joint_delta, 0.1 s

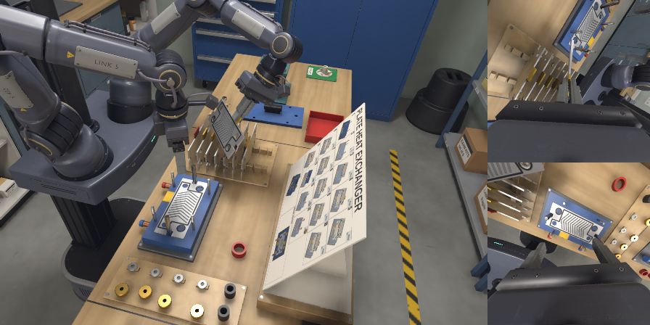R joints 6 11 24 109 -26 69 -1, 384 -181 204, 0 0 -100, 50 -87 0, 92. L joints -9 51 18 60 -2 96 -27, 484 10 211, -46 -32 -83, -68 -47 56, 3. Torso joints 482. Base. Camera 668 -753 756, -15 72 -67, 97 24 4

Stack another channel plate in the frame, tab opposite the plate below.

R466497490481510530667500 L554481519573606438559497 B500500500
